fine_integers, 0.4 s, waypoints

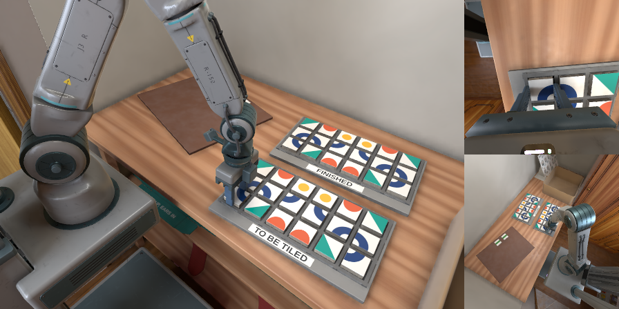R 331 -239 851, -1 1 -100, 100 6 -1, 47. Base. Camera -75 -561 1456, 57 47 -67, 64 -77 0
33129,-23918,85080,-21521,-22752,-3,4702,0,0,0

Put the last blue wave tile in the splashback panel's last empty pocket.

33117,-23963,85297,-21527,-22762,-10,5754,2,-1,-2
